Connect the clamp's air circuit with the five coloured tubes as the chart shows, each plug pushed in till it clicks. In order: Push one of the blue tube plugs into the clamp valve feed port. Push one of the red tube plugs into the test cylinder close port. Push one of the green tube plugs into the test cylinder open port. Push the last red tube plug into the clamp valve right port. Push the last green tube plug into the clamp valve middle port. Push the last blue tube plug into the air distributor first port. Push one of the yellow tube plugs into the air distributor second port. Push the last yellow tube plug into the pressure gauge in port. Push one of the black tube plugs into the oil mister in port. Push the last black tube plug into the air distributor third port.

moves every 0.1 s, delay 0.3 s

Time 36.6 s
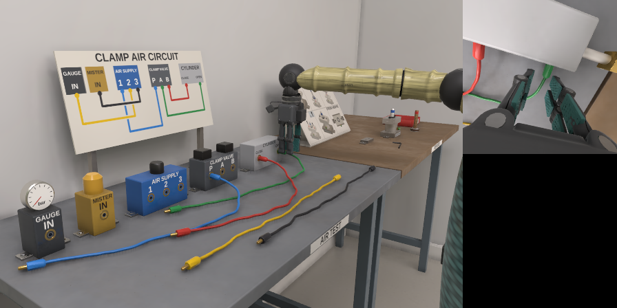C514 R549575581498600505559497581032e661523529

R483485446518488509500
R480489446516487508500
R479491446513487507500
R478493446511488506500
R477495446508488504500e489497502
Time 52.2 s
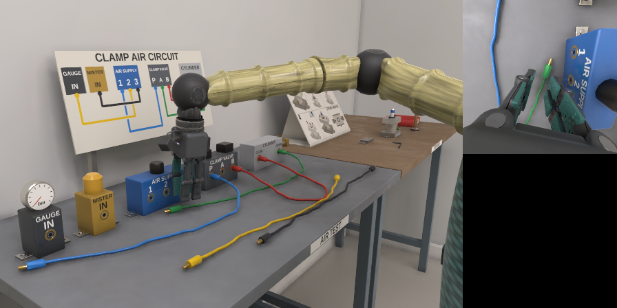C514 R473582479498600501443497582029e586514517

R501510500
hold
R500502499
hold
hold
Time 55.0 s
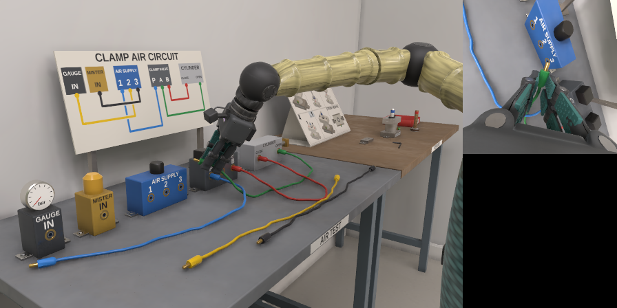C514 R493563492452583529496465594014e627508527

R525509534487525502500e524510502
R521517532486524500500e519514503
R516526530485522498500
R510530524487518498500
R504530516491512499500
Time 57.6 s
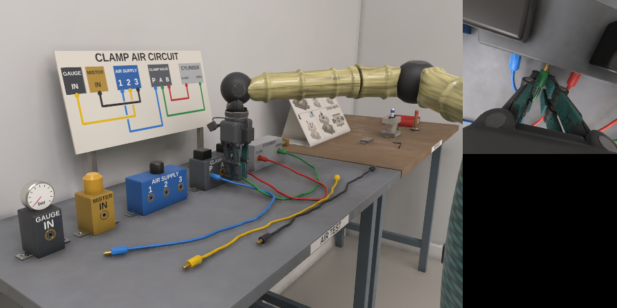C514 R503581524500600500560500580015e622519529

R492501506
hold
R497501502
R499501501
R501501499
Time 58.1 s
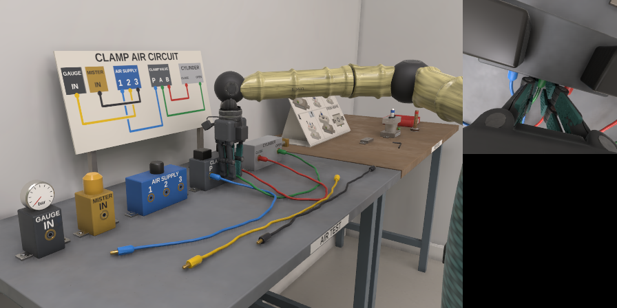C514 R500581526501600500560500580015e618519528

R502500498
R502500498
R502500498
R503500498
hold
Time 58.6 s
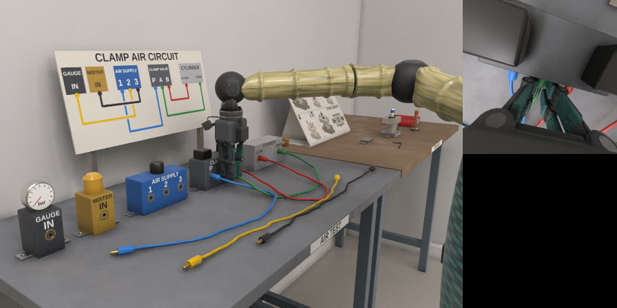C514 R500581525500600501560500580014e620519528

R503500498500500500517
hold
hold
hold
R498499499
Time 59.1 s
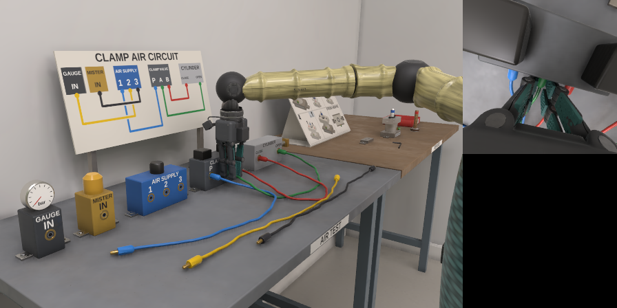C514 R501581525499600501560500580029e621519529

R500496497
R503491495
R506483489502499502500
R507477482504498505500
R504474472509495510500e519490500
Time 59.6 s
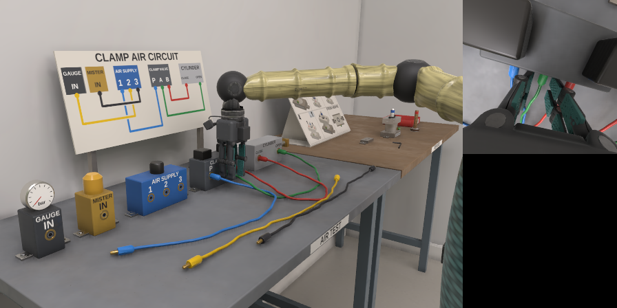C514 R502579524499600501560500580032e621518529

R499474464513491515500e521491500
R494478457516488517500e517493500
R490482454516487518500
R486488450514486517500
R483491448513485514500
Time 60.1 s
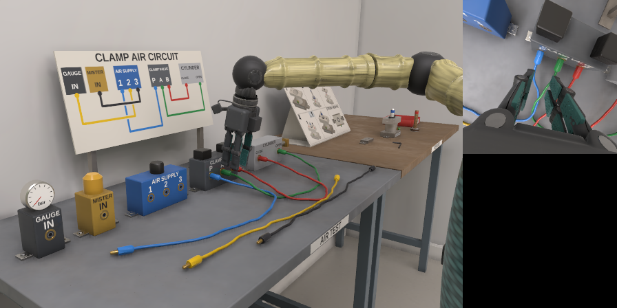C514 R502567509477596518550495586032e630513529

R481493447510485509500e481496498
R480496446507485505500
R479499447504484502500
R479500448503484499500
R478502447503484498500e460495491
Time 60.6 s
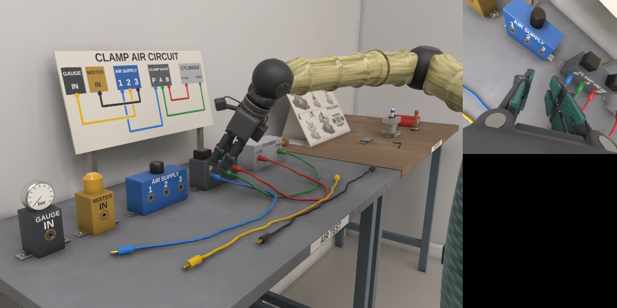C514 R494562481451583527527485595032e623510527

R477504447503484498500e457499489
R476506448502483497500
R477506449502483496500
R477507449502483495500
R478509453503483495500e458499482
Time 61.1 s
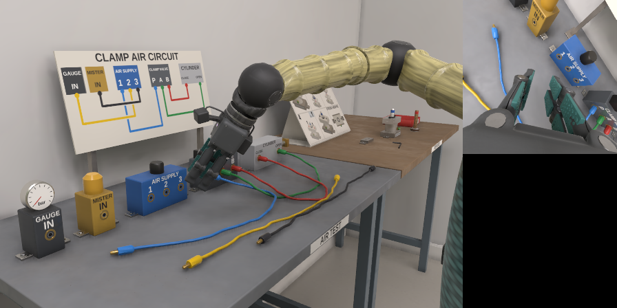C514 R482564453447583517498478598032e602506521

R481510461504484495500e462502483
R485510469504487495500
R491507481504491497500
R496505490503493499500
R499503497
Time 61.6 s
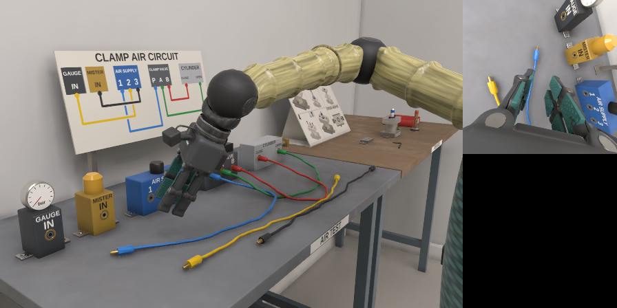C514 R471569431452588508468474591032e580505512

hold
hold
hold
R497501500500500497500
R493504500499500493500
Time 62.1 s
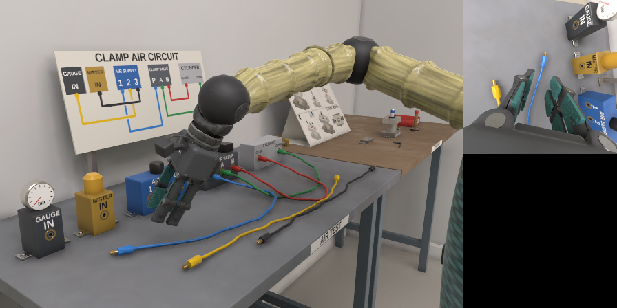C514 R470570428453588507462472588032e578505510

R487509500498500488500
R482513501497501483500
R478516501497501479500
R477517500497501478500
R479519499497500480500
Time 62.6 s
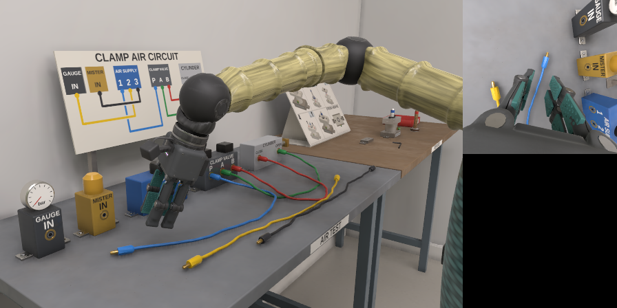C514 R465574429468595505458481589032e570506506

R483522500497500484500
R490522501498501491500
R497519500500501497500e492515497
R500514500e497511500
R500510500e499504500
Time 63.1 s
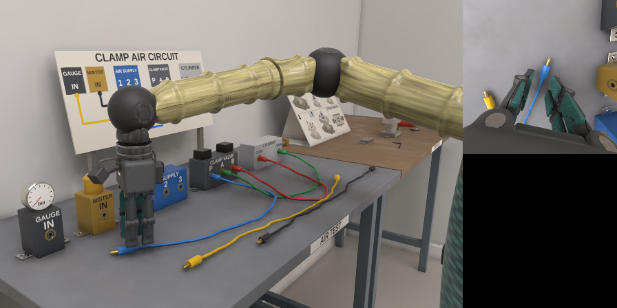C514 R455584429500600499456500590032e554513495

Re499503500
hold
R500502499
hold
R500502499500500500469
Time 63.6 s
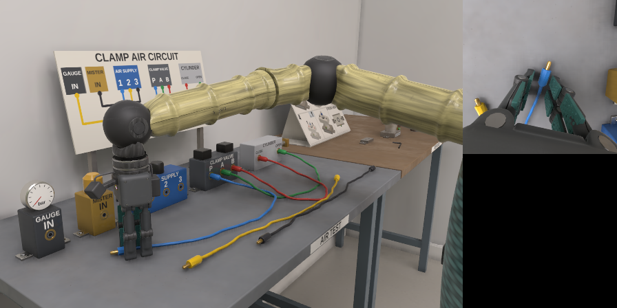C514 R455588429500600500456500590031e553516495

hold
hold
hold
R500501501
R500498501
R501492503500500501500
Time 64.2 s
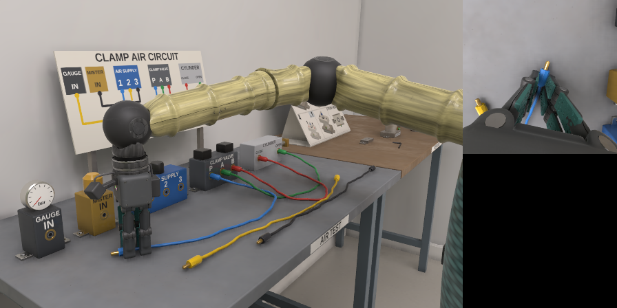C514 R455589429500600500456500590015e553517495

R502482505501500503500
R503473507501501505500
R504467510501504511500
R505463514502508518500
R508464516502510523500
R508468516502512525500
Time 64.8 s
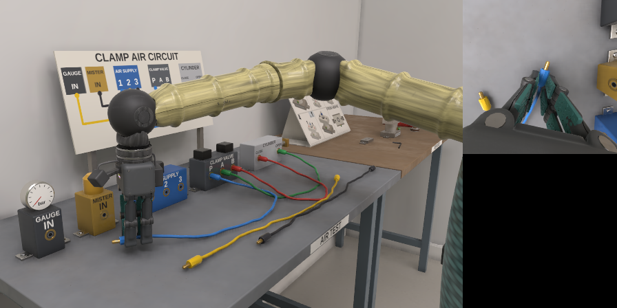C514 R456580431494600501458497591014e559510499

R508473517501513524500
R509476519499514522500e538495521
R512478522495518518500
R514482526492522513500
R515490528490524507500
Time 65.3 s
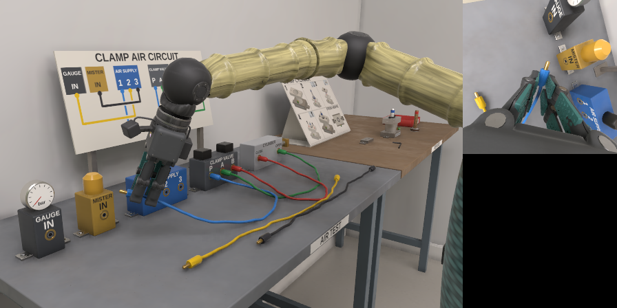C514 R460563440455589510483481597014e580501510

R514499528489524501500
R512510527490525496500
R510520525492525492500e497507501
R506532521494523491500
R502539518495519491500
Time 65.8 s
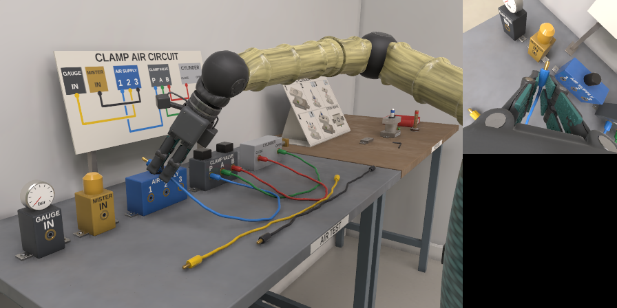C514 R467558454448583517527497596014e592503517

R499537513497513494500
R498530507498508497500
R498520504500505499500
R498512502500502500500
R499506500500501500500
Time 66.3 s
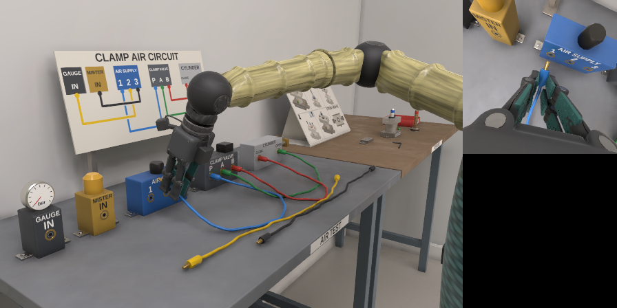C514 R469575464466591524557500582015e586509516

hold
hold
hold
R499500501498500498500
R498501502496500495500
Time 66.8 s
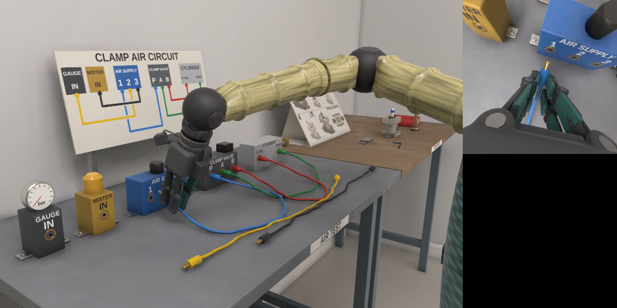C514 R469580465468591525560500580015e585511516

R497501503492500490500e492508498
R495502504489500486500
R494502505488500483500
R494502505488500483500
R494501505491500488500
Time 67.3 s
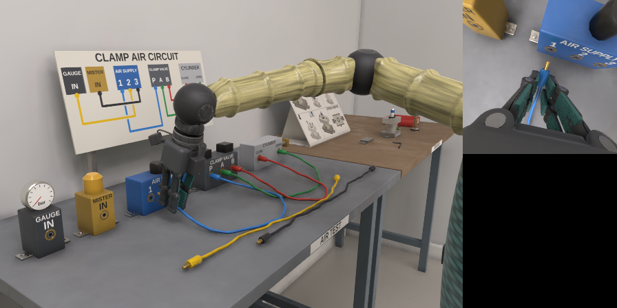C514 R467580466480597514560500580014e582513515

R494501505494500493500
R493500506
R491500506500500499500
R490500507
R490500508
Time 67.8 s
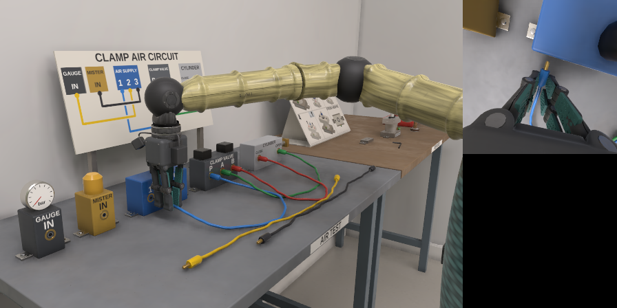C514 R464581469500600500560501580014e575517512

R489501509
R491501508
R492501507
R495501505
R497501503
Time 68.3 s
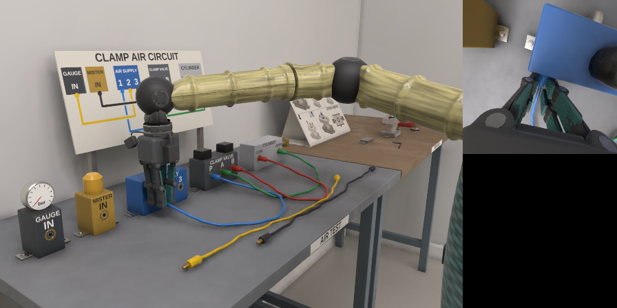C514 R460581472501600500560500580015e572517510

R499501502
R501501500
R502501499
hold
R502500499
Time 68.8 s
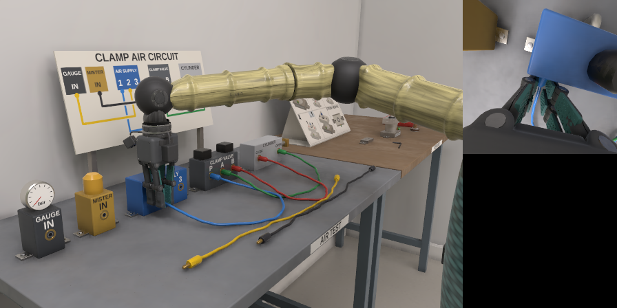C514 R460581472500600500560500580014e572517510

hold
hold
R502500499500500499517
hold
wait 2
R502498499
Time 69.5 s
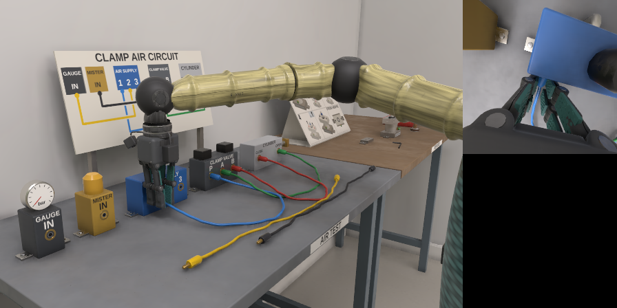C514 R460581472500600500560500580029e573517510

R504495498500500501500
R509488497500501502500e510496505
R516481497501501504500e518493509
R526477499503504508500e533488515
R536475503505507514500e550484521
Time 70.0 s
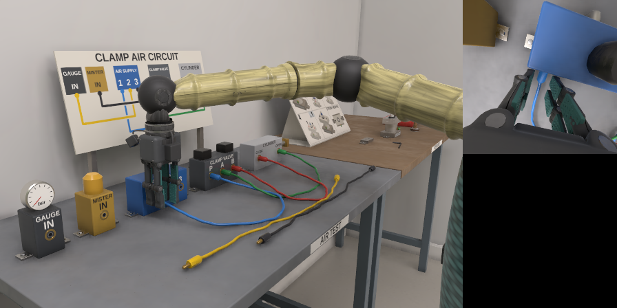C514 R462579471499600500560500580032e575516512

R543476509507510518500e563486524
R548479514507512521500
R550485516506513520500
R551488519506514518500
R551491520505514515500e567506513
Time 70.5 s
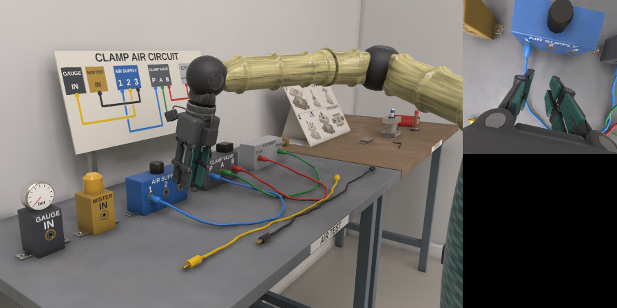C514 R482567474473595513570510571032e603509522

R551492521503514513500
R551495523501514509500
R551497524499514505500
R551499524498514502500
R550500524497515501500e552510497
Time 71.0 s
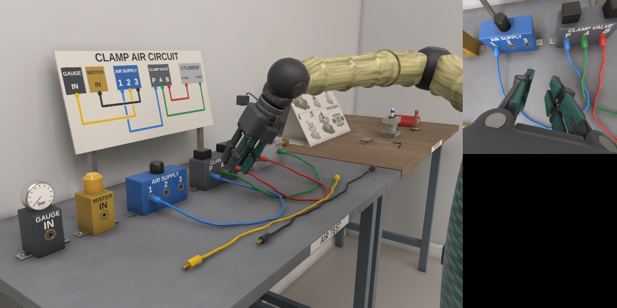C514 R510562485453583529581527552032e639511528

R550501525497515500500e550512495
R551502526497515499500e551513493
R551502526498516499500
R551503526498517499500
R550505526497517498500
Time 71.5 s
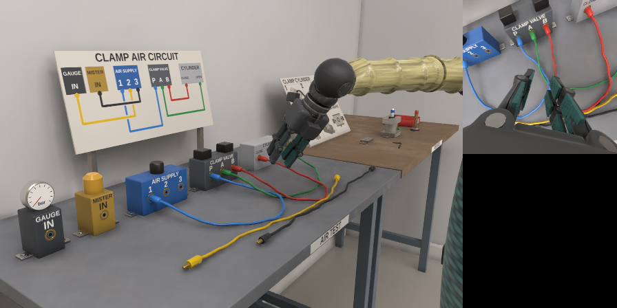C514 R537562498459583537591532528032e669517526

R550506527496517498500
R549506526496517498500
R548507526495518499500
R543508524494517500500
R535509520494514501500
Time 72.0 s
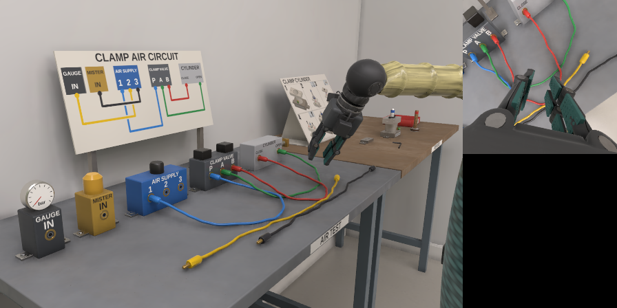C514 R564564511472586543595532497032e695524519

R524508513495511502500
R513506507497508502500
R505503503499505501500
R501501501
R500500500
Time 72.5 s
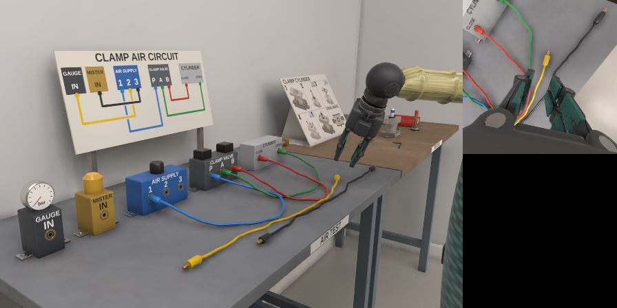C514 R580569520479589540590534472032e710531511

hold
hold
R499503503496500498500
R497507509492499496500
R495513517486497492500
R493519523481496489500e476498514
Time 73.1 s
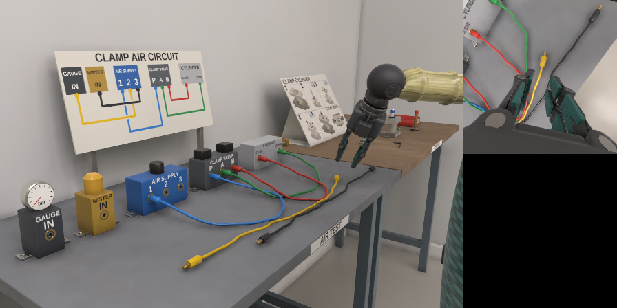C514 R581569521480590539590533470032e710531511

R492523526479496488500
R493526524479496489500
R496526516486498492500
R498525507494499496500
R499519501
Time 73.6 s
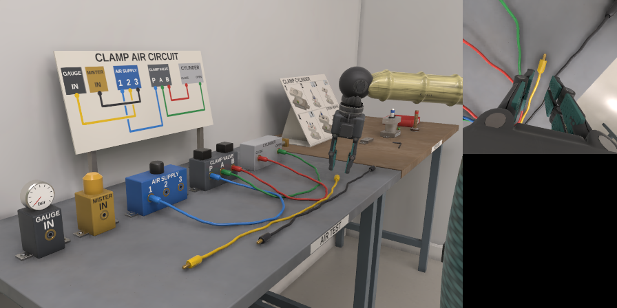C514 R578580533496600506595505469032e698529518

R500512500
R500505499500500500500
R500501499
hold
R500501499501500500497
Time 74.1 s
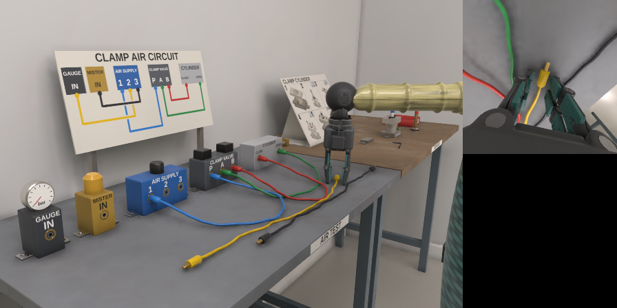C514 R577589535500600500595500470032e695530519

hold
hold
R499501500500500500490
R499501500500500500490
R500501499500500500480
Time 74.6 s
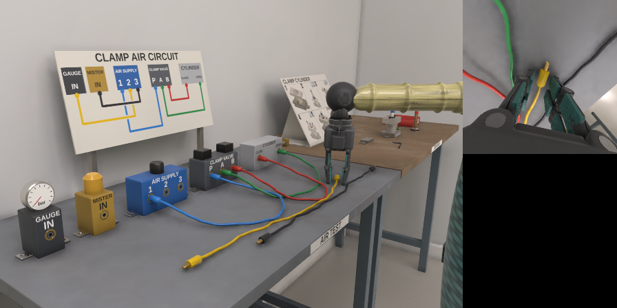C514 R577589535500600500595500470029e695530519

R500501499
hold
hold
R500500499
R499496499
R499491499501500500500
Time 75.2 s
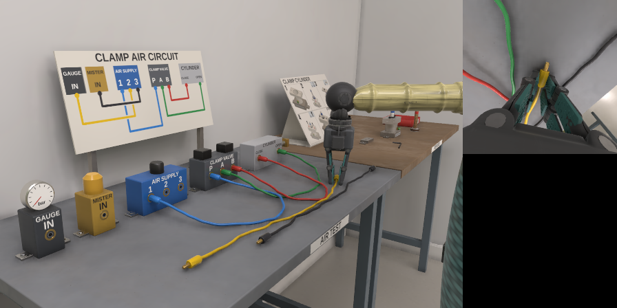C514 R577589535500600500596500470014e695530519

R497481498502500501500
R494473495503499501500
R487464491507497503500
R480460488511494505500
R472459482516491508500
R465462478519488510500
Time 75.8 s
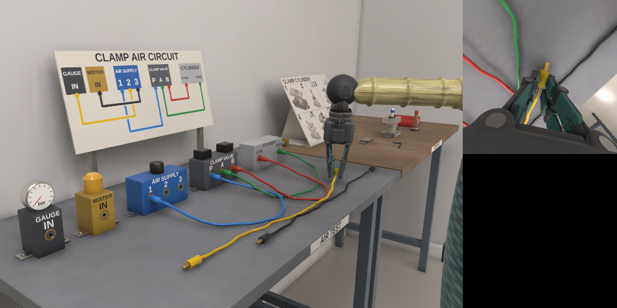C514 R575580534498600503596503472014e694527519

R460467474519487511500e483489505
R457472473518486511500e479492507
R456478472515486509500
R454481470512485507500
R453485468509485505500
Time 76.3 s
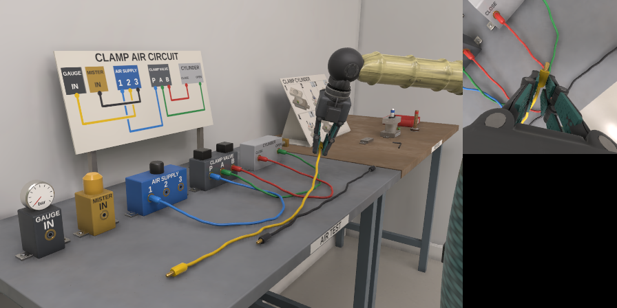C514 R558560523479593532597524495014e686521522

R453488469506485503500
R452492468503485500500e454486508
R451495469502485499500e451489507
R451498469502485499500e450491505
R452501468502484498500
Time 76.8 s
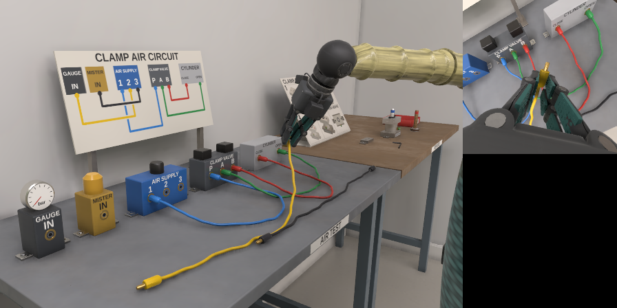C514 R534552507461583539592531526014e665512526

R452505469502484496500
R452509470502485495500
R452513471502485494500e442496496
R453517472503485493500e443499495
R455523474503485491500e442501492
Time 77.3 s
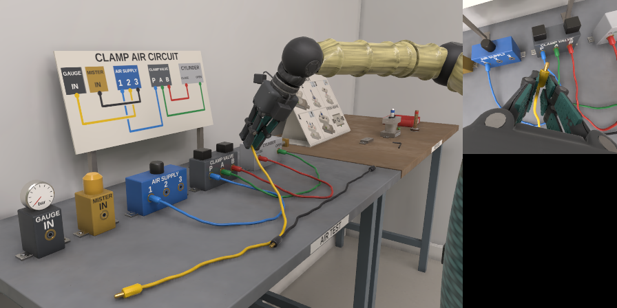C514 R508552491456584531582524551014e636506527

R459529477503486490500e444503490
R465534482504488491500e450507490
R471538487504490492500
R481536494503493494500
R488530498502495496500
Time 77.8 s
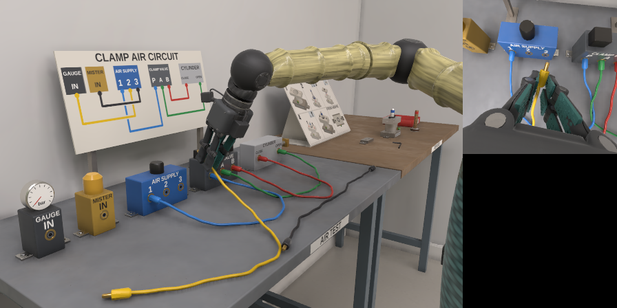C514 R484564477463589524568509573014e606507523

R494521500501497498500
R497513500
R500506500500499500500
hold
hold
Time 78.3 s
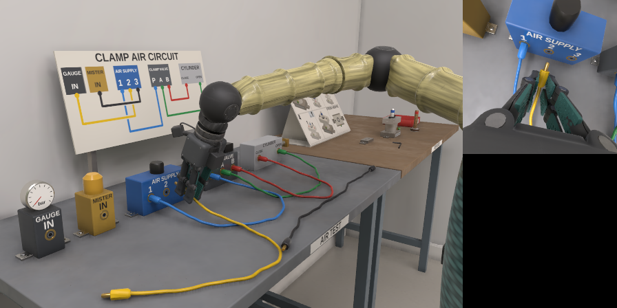C514 R476579475468591525561500579014e596511521

hold
R499500501498500498500
R498500502496500495500
R496501503492500490500
R494502504489500485500e483507495
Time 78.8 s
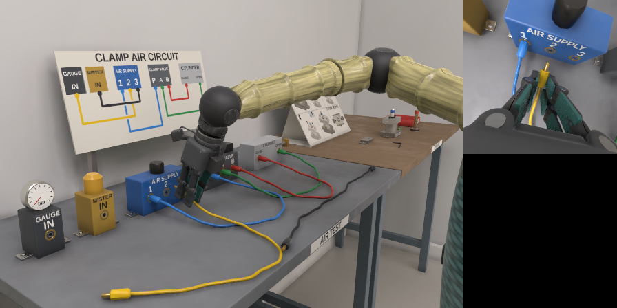C514 R476580475468592524560500580014e596512521

R494502505488500483500e478509493
R494501505488500484500e479509493
R494500504491500488500
R494500505495500492500
R492500506
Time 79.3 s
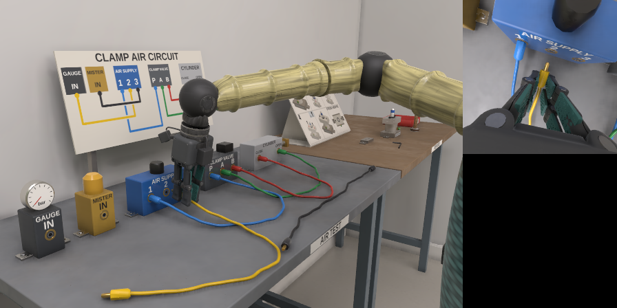C514 R474581477490599507560500580014e588515518

R491500507
R491500507
R490500507
R490500508
R490500507
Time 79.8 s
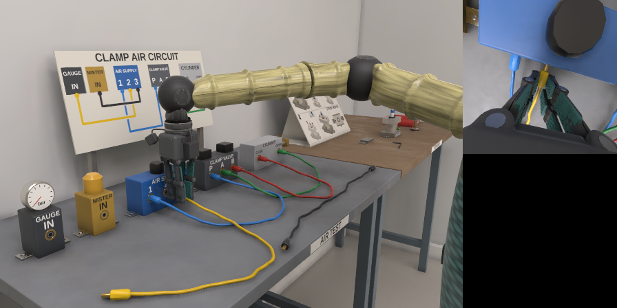C514 R470581480500600500560500580014e583516516

R492500506
hold
R496501503
R498501502
R500501500
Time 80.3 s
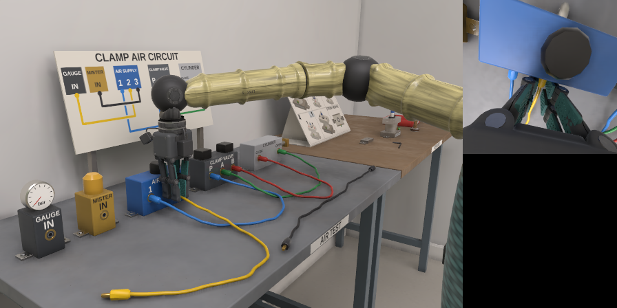C514 R467581482501600500560499580014e580516515

R502500499
hold
hold
R501500499499500500518
hold
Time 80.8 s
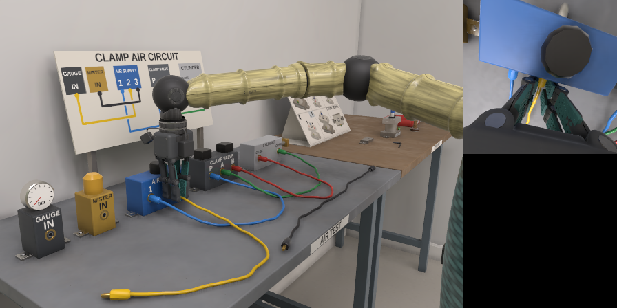C514 R467581482500600501560500580014e581516515

hold
hold
R501499499
R502496498
R504492495501500500500
